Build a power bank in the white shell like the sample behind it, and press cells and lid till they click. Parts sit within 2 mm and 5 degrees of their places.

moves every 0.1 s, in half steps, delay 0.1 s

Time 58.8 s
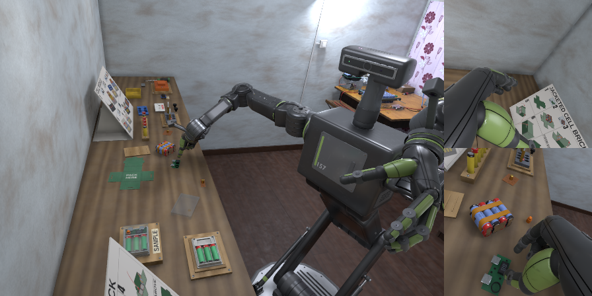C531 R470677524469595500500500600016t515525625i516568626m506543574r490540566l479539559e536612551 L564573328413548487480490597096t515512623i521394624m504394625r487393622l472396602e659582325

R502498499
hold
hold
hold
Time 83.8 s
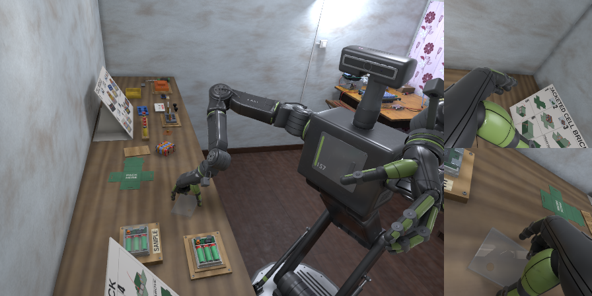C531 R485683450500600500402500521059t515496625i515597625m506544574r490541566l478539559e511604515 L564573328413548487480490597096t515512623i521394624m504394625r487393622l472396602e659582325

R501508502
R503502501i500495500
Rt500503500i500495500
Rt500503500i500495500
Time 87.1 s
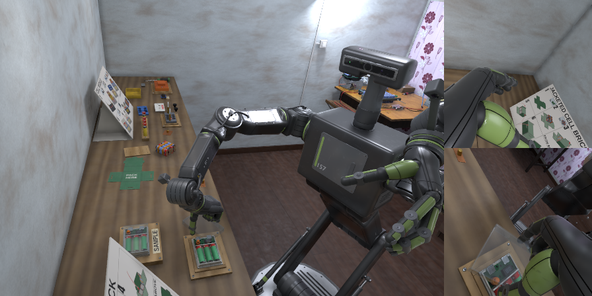C531 R504668407500600500572500569049t515502625i516588626m506545562r490542556l478541551e514601454 L565573327413548487480490597096t515512623i521394624m504394625r487393622l472396602e659582325

R517520464497558499500
R516522468499552498500
R511518479500538500500
R507510489498524501500
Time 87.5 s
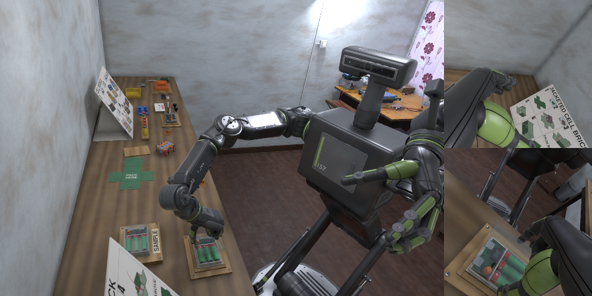C531 R507673399501600501594499534049t516502625i516588626m506545562r490543556l478542551e515607451 L565573327413548487480490597096t515512623i521394624m504394625r487393622l472396602e659582325

R505506496498514501500
hold
hold
hold
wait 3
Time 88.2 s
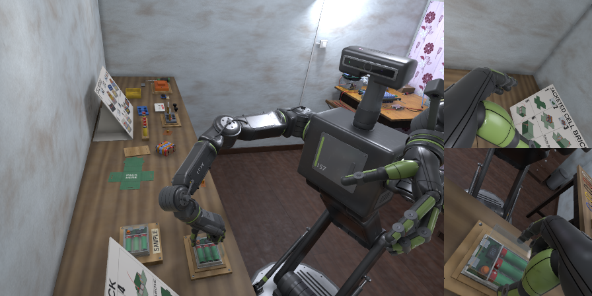C531 R508674398500600500597500526049t516502625i516588626m506545562r490543556l478542551e514608452 L565573327413548487480490597096t515512623i521394624m504394625r487393622l472396602e659582325

R500498504
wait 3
R501510504498502501500
R501522504496504500500
R501520504496502500500
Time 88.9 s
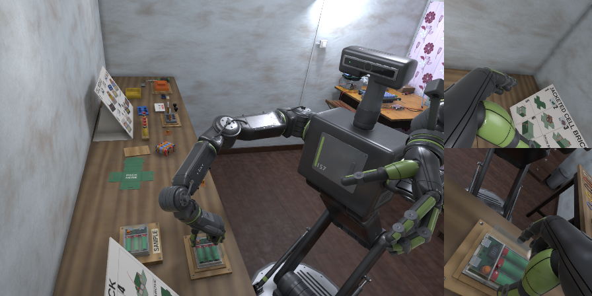C531 R508676398500600499597500525049t516502625i516588626m506545562r490543556l478542551e514609453 L565573327413548487480490597096t515512623i521394624m504394625r487393622l472396602e659582325

R501512504
R501508502
R501506504
R501504504
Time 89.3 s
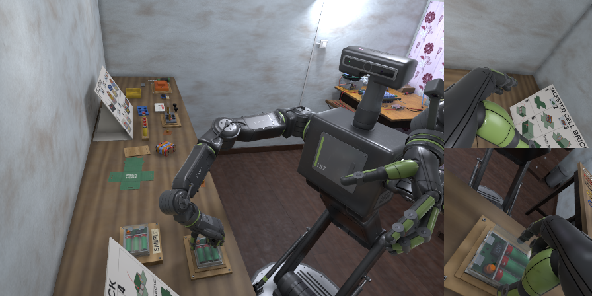C531 R508679398500600498597500525049t516502625i516588626m506545562r490543556l478542551e514611453 L565573327413548487480490597096t515512623i521394624m504394625r487393622l472396602e659582325

R500504504
R501504502
R501504502
hold
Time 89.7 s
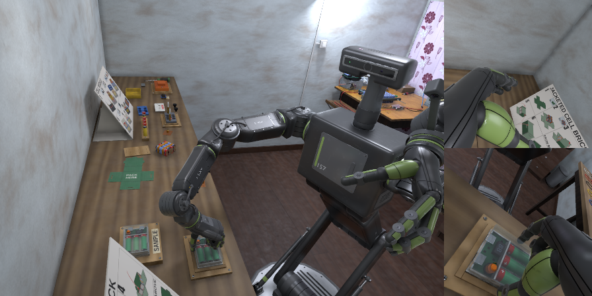C531 R508681398500600498597500525049t516502625i516588626m506545562r490543556l478542551e514611453 L565573327413548487480490597096t515512623i521394624m504394625r487393622l472396602e659582325

hold
hold
R501500504t501510500i500490500
Rt500501500i500500501
R499498503t500498500i500502500
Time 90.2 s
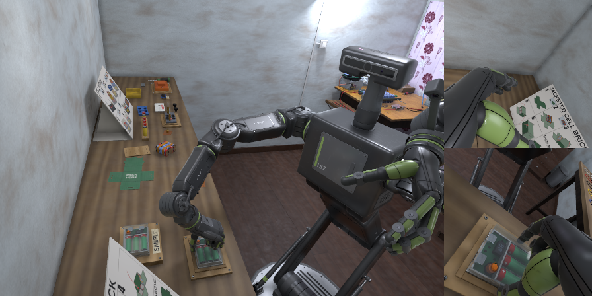C531 R508681398500600498597500525050t516501625i515588626m506545562r490543556l478542551e514612453 L565573327413548487480490597096t515512623i521394624m504394625r487393622l472396602e659582325

R496496501t500496501i500504500
R496494501
R499490503t500499500i500502500
R501482502500504500500t500503500
